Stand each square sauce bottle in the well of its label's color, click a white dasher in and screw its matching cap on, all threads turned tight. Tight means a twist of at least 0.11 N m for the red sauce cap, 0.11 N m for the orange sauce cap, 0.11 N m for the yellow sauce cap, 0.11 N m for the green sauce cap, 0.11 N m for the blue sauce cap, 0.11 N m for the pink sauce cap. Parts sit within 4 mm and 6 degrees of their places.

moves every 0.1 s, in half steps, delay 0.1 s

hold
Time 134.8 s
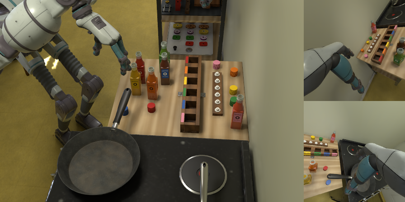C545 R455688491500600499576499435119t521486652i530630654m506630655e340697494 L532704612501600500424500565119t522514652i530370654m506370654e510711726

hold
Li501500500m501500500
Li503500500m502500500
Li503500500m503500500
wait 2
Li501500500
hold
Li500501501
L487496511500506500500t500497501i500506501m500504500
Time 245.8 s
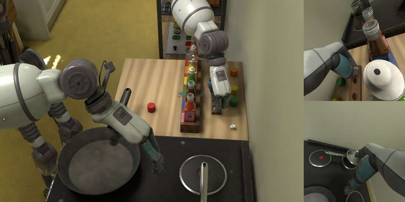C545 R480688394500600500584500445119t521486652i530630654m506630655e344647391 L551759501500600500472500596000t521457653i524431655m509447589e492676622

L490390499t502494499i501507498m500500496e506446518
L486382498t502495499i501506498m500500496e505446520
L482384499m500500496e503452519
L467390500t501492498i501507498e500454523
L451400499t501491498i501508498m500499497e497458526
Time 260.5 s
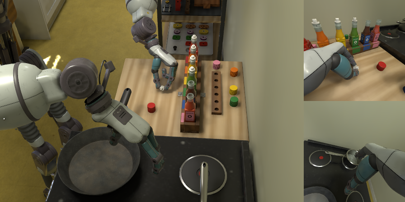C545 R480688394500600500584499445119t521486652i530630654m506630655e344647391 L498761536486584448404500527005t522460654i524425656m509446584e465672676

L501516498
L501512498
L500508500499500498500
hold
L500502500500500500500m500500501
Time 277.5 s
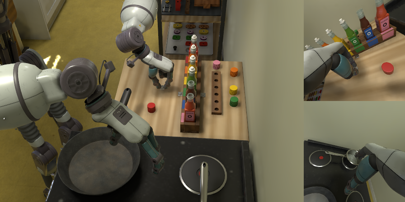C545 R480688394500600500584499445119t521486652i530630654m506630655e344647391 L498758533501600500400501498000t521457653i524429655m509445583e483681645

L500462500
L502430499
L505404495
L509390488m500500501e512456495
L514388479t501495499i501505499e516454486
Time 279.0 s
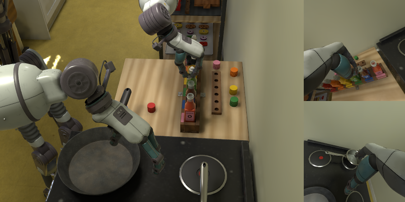C545 R480688394500600500584499445119t521486652i530630654m506630655e344646391 L524717502500600500400500497000t522457653i524429655m509445583e495666618

Lt501493498m500500497
Lt501496499i501504499m500500499
Lt501497499m500500501
Li500504499m500500503
Lm500501503
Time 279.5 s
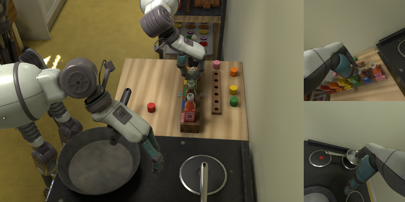C545 R480688394500600500584499445119t521486652i530630654m506630655e344647391 L525718501501600500400501497000t522457653i525429655m509445581e495666616

L500502500501500498500m500501503
L498506501499500496500
L498510501499500496500
L498512501
L500512500
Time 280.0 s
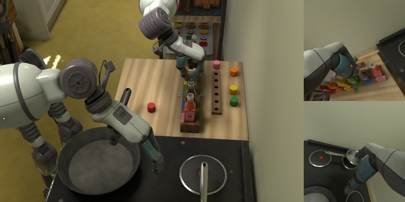C545 R480688394500600500584499445119t521486652i530630654m506630655e344647391 L525720501504600499400503497000t522457653i524429655m509446584e495667616

L500512500
L500508500
hold
hold
hold
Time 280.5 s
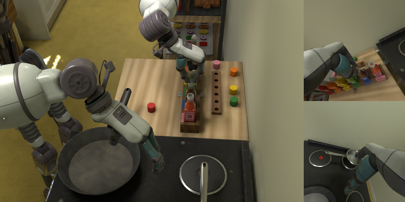C545 R480688394500600500584499445119t521486652i530630654m506630655e344647391 L525721501504600499400504497000t522457653i524429655m509446584e494668616

L500508500
L500514500t501494498i501506498
L500522500t501493498i501507498m500499498
L500530500t501491498i502508497m500499497
L500532500t501490498i502510497m500500497
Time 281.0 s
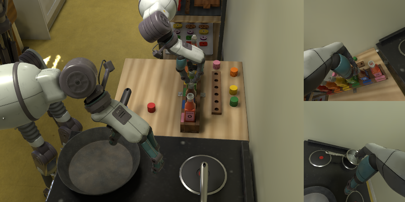C545 R480688394501600500584499445119t521486652i530630654m506630655e344646391 L525722501504600499400504497000t522456653i524429655m509445583e494669616

L500534500t501489497i502511496m500499497
Lt501488497i502513496
Lt501487496i502514495m500499498
L502522501
L502512501e502496499
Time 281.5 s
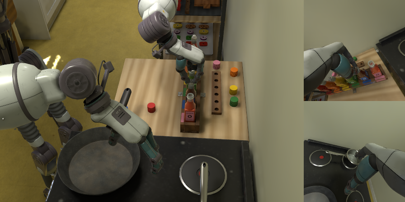C545 R479688394500600500584500445119t521486652i530630654m506630655e344647392 L524723501505600499400504497000t521455653i524429655m509444579e494669616

L502500501e502490499
L502490501
L502490501
Lt502489497i502512496
Lt502488496i502513495
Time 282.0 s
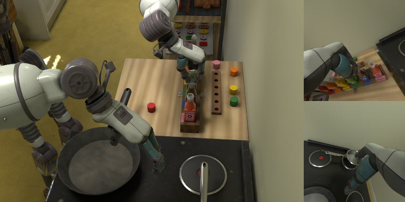C545 R480688394501600500584499445119t521486652i530630654m506630655e344647391 L525721501504600499400504497000t521455653i524429655m509444579e495668616

Lt502487496
L498500499i502514496
hold
Lt501490497i502510497
L500506500t500496499i500503498
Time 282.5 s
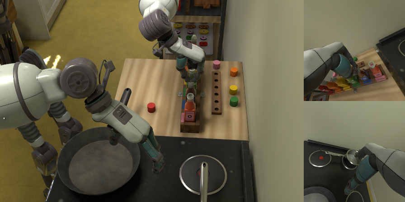C545 R480688394501600500584499445119t521486652i530630654m506630655e344647391 L525721501504600499400504497000t521456653i524430655m509444579e495668616

L500510500t500501500i500500499
L499510502i500499500
Lt500501500
Li500499500
L501500498t500503500i499497500
L511482489t501507500i499492500m500501503
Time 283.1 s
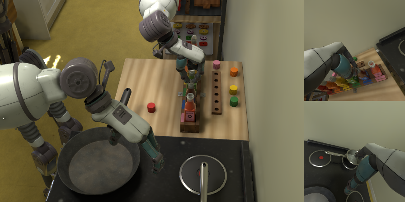C545 R480688394501600500584499445119t521486652i530630654m506630655e344647391 L525722501504600499400504497002t521458653i524428655m509444579e494668616

L526466474498502499500t501507500i499492500m500501504
L549472449496504501500t500504500i499495500m500501509e506488460
L569496427492506500500t500501500i500499500m500500505e504498445
L580516416490506499500t500499500e502508436
L580526416488506499500m499500503e500516436
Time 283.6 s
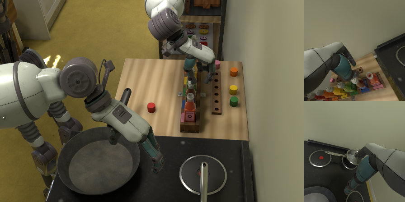C545 R480688394500600499584499445119t521486652i530630654m506630655e344646391 L534717491503600496400503500012t521465653i523420655m509445586e496666609

L577540421488506499500e498522437
L571554426488506499500e495528441
L563570434486506498500m500500503e492536446
L554588446486508498500e487546455
L542602459486506498500m500500503e484554467
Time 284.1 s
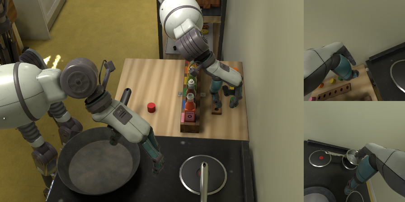C545 R480688394500600500584499445119t521486652i530630654m506630655e344647391 L554728471501599487400502505010t521464653i523420655m508445590e495672591

L528606472488506499500e483554479
L514600487490506499500e486550492
L507578496490504497500e487540501
L502544501e493524504
hold
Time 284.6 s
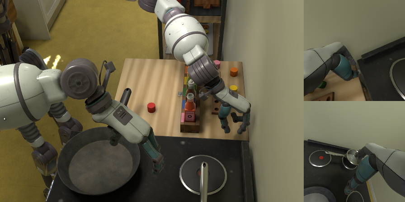C545 R480688394500600500584499445119t521486652i530630654m506630655e344646391 L561753464500598478401502510010t521464653i523420655m508446593e491684585

hold
hold
hold
L500502500e507480498
Le512458495
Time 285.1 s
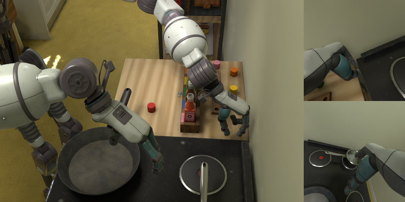C545 R480688394500600500584499445119t521486652i530630654m506630655e344646391 L561755464501597477401503510010t521464653i523420655m508446593e491685586

Le514448493
Le513448491
Le511450489
Le510448486
Le507446483
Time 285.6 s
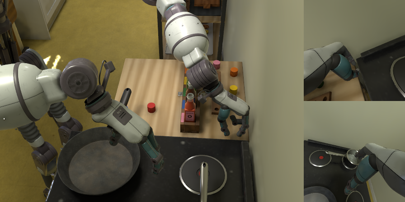C545 R480688394500600500584500445119t521486652i530630654m506630655e344647391 L561755464501597477401504510010t521464653i523420655m508446593e494673584

Le505448481
Le503448480
Le502462484
hold
hold
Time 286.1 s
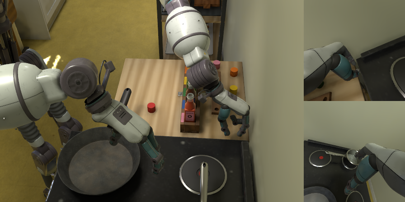C545 R480688394500600500584499445119t521486652i530630654m506630655e344646392 L561755464501597477401504510010t521464653i523420655m508446593e496660580

L502500501
hold
hold
L501510498
L505520497
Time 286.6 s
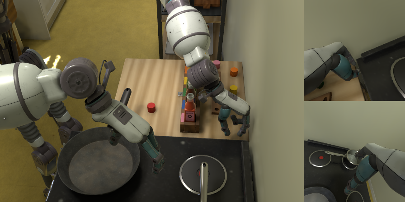C545 R480688394500600500584499445119t521486652i530630654m506630655e344646392 L561755464501597477401503510010t521464653i523420655m508446593e496660579

L507526498
L507524498
L505522497
L502524499
L502524499e497510489
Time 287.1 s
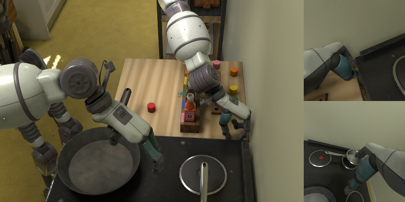C545 R480688394500600500584499445119t521486652i530630654m506630655e344646391 L562761463501597477401503510010t521464653i523420655m508446593e495664577

L501522498
hold
L500504500
hold
hold
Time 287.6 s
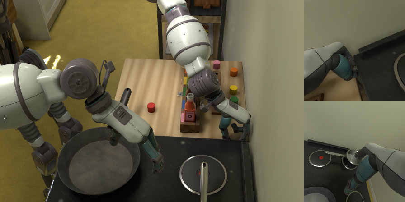C545 R480688394500600500584499445119t521486652i530630654m506630655e344646391 L563765463501597477401503510010t521464653i523420655m508446593e494666575

L501502498t500499500i500502500
L503502497t500495500i500505500
hold
Lt500495500i501505500
Lt500496500i501505500
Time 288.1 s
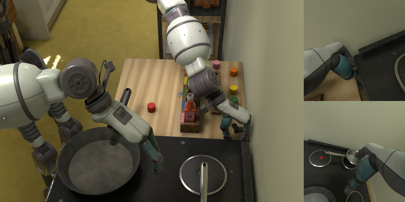C545 R480688394500600500584499445119t521486652i530630654m506630655e344647391 L563765462501597477401503510005t521460653i524424655m508446593e494666575

Lt500496500i501506500
Lt500501500i501506500
Lt500498499i501504499
Lt500494498i501507497m500500497
Lt500492498i501507497m500501496
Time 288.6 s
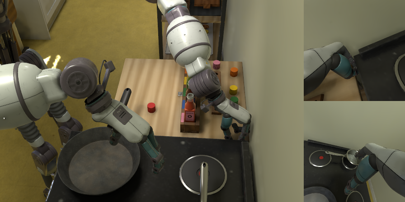C545 R480688394500600500584499445119t521486652i530630654m506630655e344646391 L563765463501597477401503510002t522458653i524427656m508446593e494666575

Lt500492498i501508497
Li501508498m500500496
Lm500500496
Lm500500496
Lm500500496
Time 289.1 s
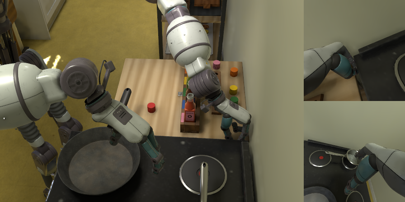C545 R480688394500600500584499445119t521486652i530630654m506630655e344647391 L563765462501597477401503510000t522456653i524428655m508446587e494666575

L498498499
L498496499m500500496
L500492500
L500488500m500499497
L500482500
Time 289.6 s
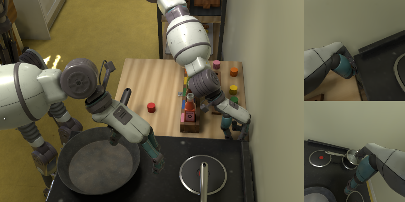C545 R480688394500600500584499445119t521486652i530630654m506630655e344647391 L563764463501597477401503510000t521456653i524428655m508446581e494666575

L499480502
L497478510
L497480518t501496499i501506498
L498482531t501497500i501504499m500500502
L496488538m500500504e508480539
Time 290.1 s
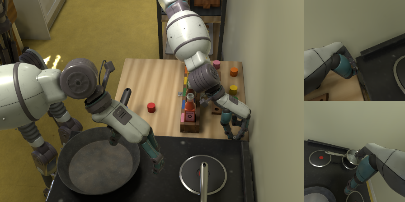C545 R480688394500600500584499445119t521486652i530630654m506630655e344646391 L562759464501597477401504510000t521456653i524428655m508445579e495663579

L497492536t501496499
L499496529i500504499m500501503
L498498514
hold
L501500498
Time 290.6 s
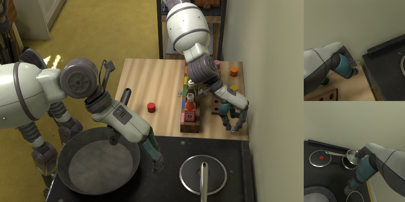C545 R480688394500600500584499445119t521486652i530630654m506630655e344647391 L562757472501597477401504510000t522456653i524428655m508446584e497660587

hold
L500494500
L499464502498500501500
L497428503493500502500e505462528
L492394506489498503500e505446545
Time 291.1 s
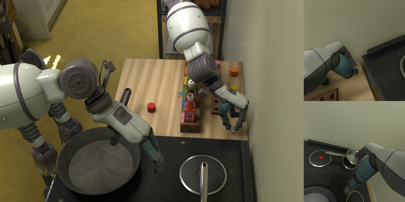C545 R480688394500600500584500445119t521486652i530630654m506630655e344647391 L562755472500597477401503510000t522457653i524428655m508446584e497659588

L483380510487498503500e504444555
L469378515484498504500e503448567
L451386520484496504500t501495499i501505499e501452575
L425410532484496504500i501506498m500499499e496464584
L400440540484498504500t501494499i501507498m500499498e491480589
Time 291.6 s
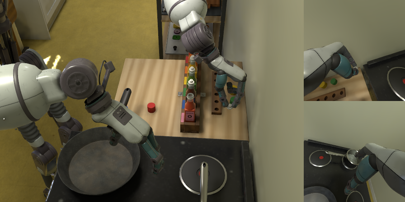C545 R480688394500600500584500445119t521486652i530630654m506630655e344647391 L555724475500593464400502507000t522456653i524428655m508446584e497645604

L385472544484498504500t501493498m500499497e490500586
L382496545486498505500t501492498i501507498m500500497e488514577
L401516538488498505500m500500497e490522560
L431516525491500504500e492516539
L463518513
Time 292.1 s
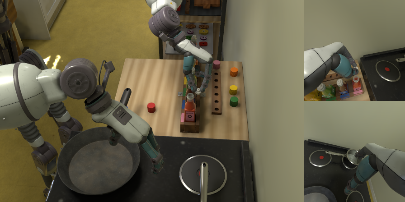C545 R480688394501600500584499445119t521486652i530630654m506630655e344647391 L528716485499588452400502504000t522456653i524428655m509445580e495645624

Lt501494498i501506498
Lt501496499i501504499m500500501
Lm500500503
Lt500497499m500501504
hold
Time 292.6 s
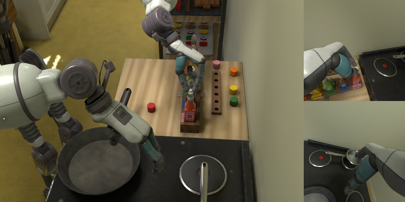C545 R480688394500600500584499445119t521486652i530630654m506630655e344647391 L523719486498587451400500505000t522456653i524428655m509445581e494646626

L500502500
L498506499t501496499m500500502
L498510499
L500512500
L500510500
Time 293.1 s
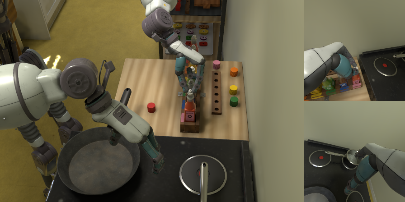C545 R480688394500600500584499445119t521486652i530630654m506630655e344647391 L523720486498587451400500505000t522457653i525428655m509446585e494647626

L500508500
L500506500
L500504500
hold
hold
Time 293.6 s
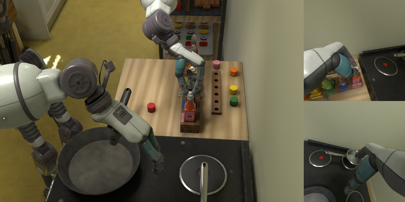C545 R480688394500600500584499445119t521486652i530630654m506630655e344647391 L523722486498587451400500505000t522457653i525428655m509446585e494648626

Lt501497499i500503499
Lt500499500i500501500
Lt500501500i500499500
hold
Lt500501500i500499500
Lt500501500i500499500
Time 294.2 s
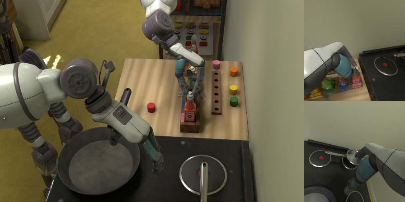C545 R480688394500600500584499445119t521486652i530630654m506630655e344647391 L523722486498587451400500505001t522458653i524427656m509446585e494648626

Lt500503500i500497500
Lt500504500i499495500
Lt500502500
Lm500500503
Li500500499m500501504
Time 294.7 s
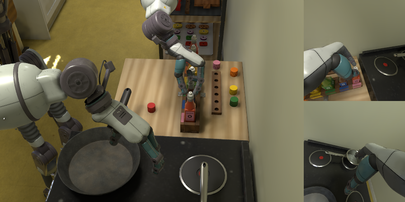C545 R480688394500600500584499445119t521486652i530630654m506630655e344647391 L523722486498587451400500505007t521461653i524422656m509446585e494648626

L501498498511500499500m500501504
L500496494523500498500m500500504
L499494489532500498500e511460437
L499498487538498498500m500499503
L499496487540500496500i500501500
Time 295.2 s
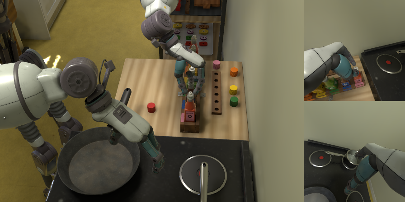C545 R480688394500600499584499445119t521486652i530630654m506630655e344646391 L523721486499593463400500505006t522461653i524422655m509446591e495644619

L499496487542500497500
L501498490540500498500
L500498492533500499500e499470425
L499498496521500497500
L499498498509500498500
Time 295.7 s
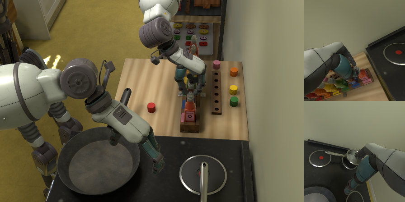C545 R480688394500600500584499445119t521486652i530630654m506630655e344647391 L523721484500600496400500505006t522461653i524423655m509446593e497635599

hold
hold
hold
hold
L500502500t500496500i500502500
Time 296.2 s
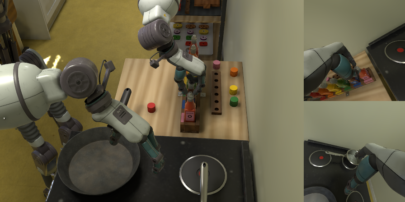C545 R480688394500600500584499445119t521486652i530630654m506630655e344647391 L523721484501600500400501505006t522461653i524423655m509446593e497634597

L502504501t500495500i500504500
L501506502t500495500
Lt500495500i501504500
Lt499500500i501504500
Lt500497499i500503499
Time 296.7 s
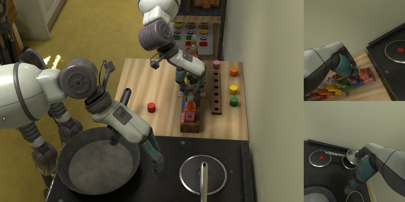C545 R480688394500600500584499445119t521486652i530630654m506630655e344647391 L523722484501600500400501505000t522457654i524427655m509446593e497634597

Lt501491497i501507497m500500497
Lt501485495i501511496m500501496
Li502512496
L500502500m500500496
L500506500i502513496m500500496
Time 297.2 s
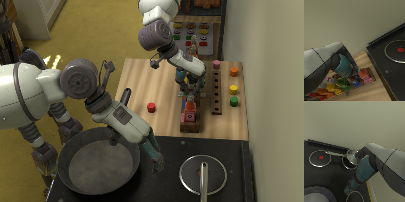C545 R480688394500600500584499445119t521486652i530630654m506630655e344647391 L523722485501600500400501505000t521455653i524428654m509446589e497635597

L500512500m500500496
L502522501m500500496
L502530501
L501532502m500500496
L501534502
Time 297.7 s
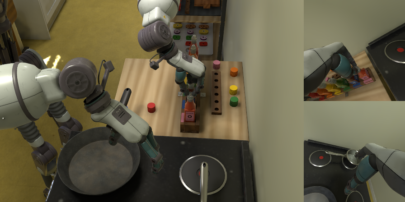C545 R480688394501600500584499445119t521486652i530630654m506630655e344646392 L523722484502600499400502505000t521455653i524429654m509446583e497635597

Lm500499497
hold
L501524502
L501512502
L501500502e498492499
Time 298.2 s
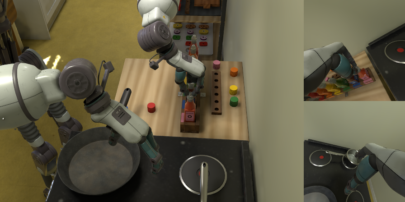C545 R479688394500600500584500445119t521486652i530630654m506630655e344647391 L523722484502600499400502505000t521455653i524429654m509445580e497636597

L501492502e498486499
L502490501
hold
hold
hold
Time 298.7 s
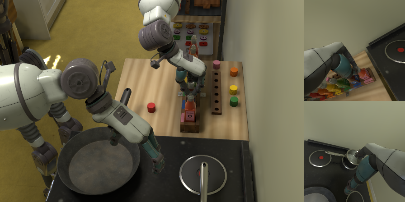C545 R480688394500600500584499445119t521486652i530630654m506630655e344647391 L523721484501600500400501505000t521455653i524428655m509445580e497634597

hold
hold
hold
Li502511496m500499499
Lt501494499i501502500m500501504
